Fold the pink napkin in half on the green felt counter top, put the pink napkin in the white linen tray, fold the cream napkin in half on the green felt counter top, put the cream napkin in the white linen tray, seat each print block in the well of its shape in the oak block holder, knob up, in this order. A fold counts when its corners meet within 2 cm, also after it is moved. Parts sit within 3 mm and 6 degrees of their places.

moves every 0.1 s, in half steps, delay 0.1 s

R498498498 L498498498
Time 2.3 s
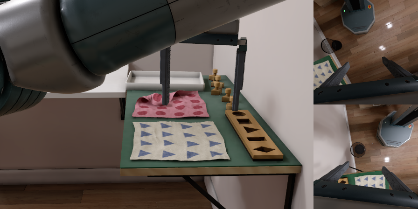C519 R524563429500600500402500521128e553485350 L407561480500600500402500521128e322500484

B501501499
B505502497
B511505495
B516508492
B521511489
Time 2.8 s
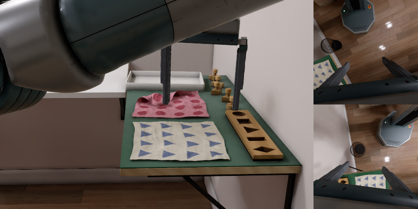C519 R524563430500600500403500522128e553485351 L408561483500600500403500522128e323500487

B526513486
B531515483
B536517481
B540518479
B544520477
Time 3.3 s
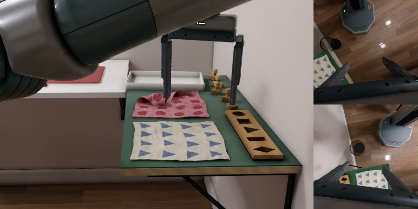C519 R525563440500600500404500528128e549485358 L412561499500600500404500528128e327500506

B548522474
B552524472
B555526471
B557527470
B559527469
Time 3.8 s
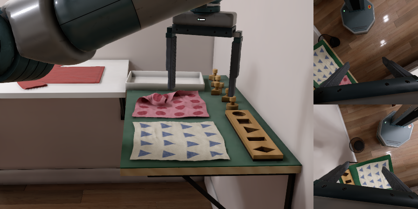C519 R527563455500600500407500538128e543485371 L421561526500600500407500537128e337500540

B561528468
B563529467
B564529466
B565529466
B564530466
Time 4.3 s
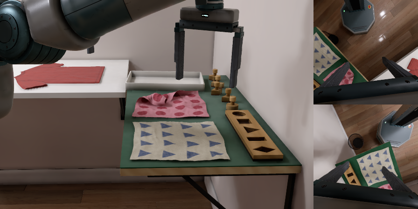C519 R532563474500600499413500549128e538485388 L435561557500600500413500549128e353500580

B564530466
B563529466
B562528467
B560527468
B558527470
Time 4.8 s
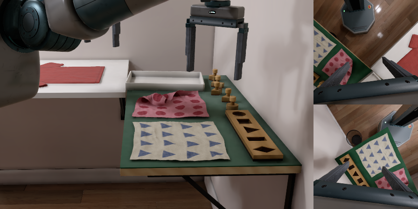C519 R540563492500600499419500559128e535486406 L454561587500600500419500559128e376500620

B555526471
B552524472
B549522474
B545521476
B541520478
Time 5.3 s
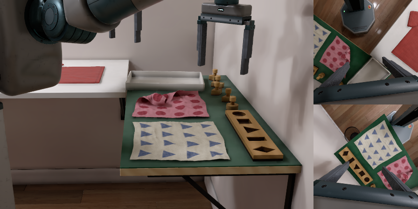C519 R548563506500600499426500567128e534486421 L472561609500600500426500567128e398500652

L496498500 B537518481
B532515483
B527513485
B522511488
B517508491
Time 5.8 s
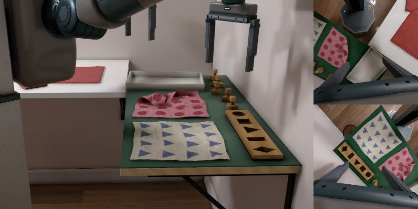C519 R554563515500600499430500572128e534486432 L485561623500600500430500572128e415500671

B512505494
B507503496
hold
hold
hold
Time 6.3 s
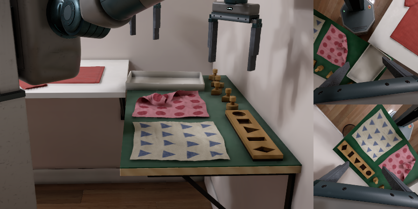C519 R555563517500600499432500573128e534486435 L488561626500600500432500573128e420500676

hold
hold
R500514508500510500460 L507514482500508500460
R501530516500520500460 L516530461500516500460
R503544520500528500460 L528550433500526500460
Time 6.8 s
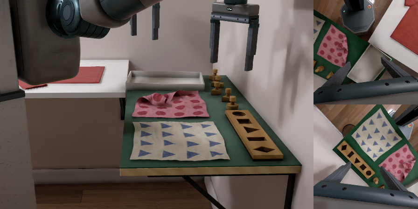C519 R555564517500600500434500575097e534485435 L489562624500600500433500574103e421500676

R505552524502532500460 L536562420500532500460
R503554526502534500460 L541570410500536500460
R503554526502536500489 L541572406500536498460
R503552528502536500500 L541572404500538498461e583542446
R503552528502536500500 L541572404498538498500
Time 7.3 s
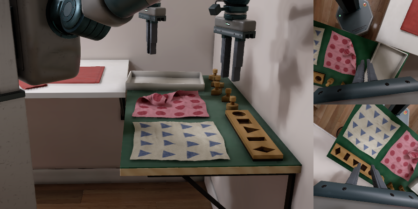C519 R557576522499600500453500588038e538483442 L497576607499600500452499588000e436508669

R505552528502534500500 L543574406498538500500
R505552526502534500500 L543574406498538498500
R505552526502534500500 L543574406500538498500
R505552526502534498500 L543572404500538498500
R505552528502534498500 L541572406500536498500
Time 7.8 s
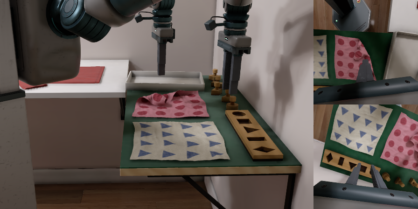C519 R558587528499600501477499597038e543482451 L506591588499600500478500598000e453517656

R505552528502534500500 L539568410500534498500
R503548526502528500500 L532558424498526498500
R503542520502520500500 L527544441498516498500
R499526514 L516526465
L505512482
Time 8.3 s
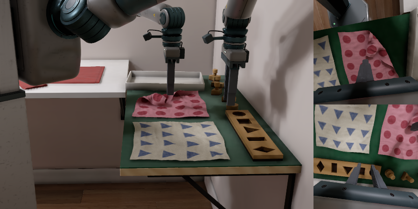C519 R559598533499600501497499600038e548483461 L514604571500600500497500600000e464527641

hold
R498498500
L498498500
hold
hold
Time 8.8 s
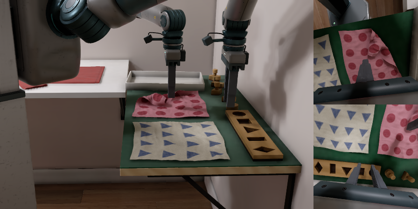C519 R559599534500600502497498600038e548484463 L515605570500600500498500600000e466528639

R496498500
R494496500 L496496500
hold
hold
hold
L500518494
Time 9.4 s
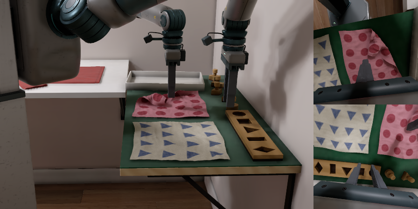C519 R559599534500600502497498600038e548484462 L515605570500600500498500600000e466528639

L505538490
L507552488
L505550490
L502540494
L500528496
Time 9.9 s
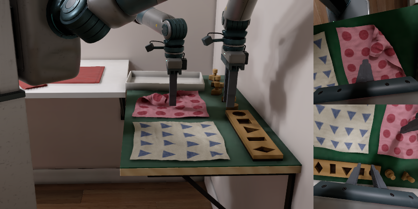C519 R559599534500600502497498600038e548484462 L516613568500600500498500600000e467533637

L498516498
hold
hold
hold
L487498511
L477494525
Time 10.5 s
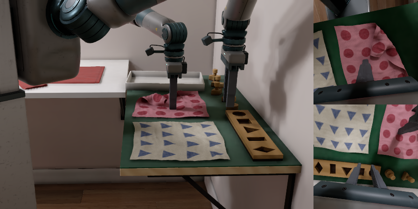C519 R559599534500600502497498600038e548484463 L516615568500600500498500600000e467535636

L466494538
R496496500 L462494546
L458496546
L458496546
L458498546
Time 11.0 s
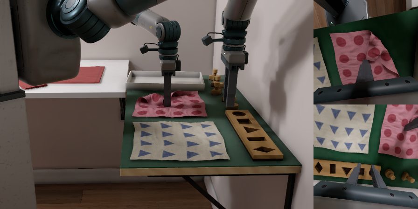C519 R559599534500600502497498600038e548484462 L510615575501600500498500600000e462534644

L457498548
L457498548
L457498548
L458498546
L460498546
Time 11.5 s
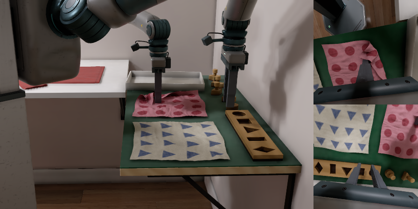C519 R559599534500600502497498600038e548484462 L502615585500600500498501600000e454533654

L459498548
L459498548
L457498548
L458498546e456490540
L458498546
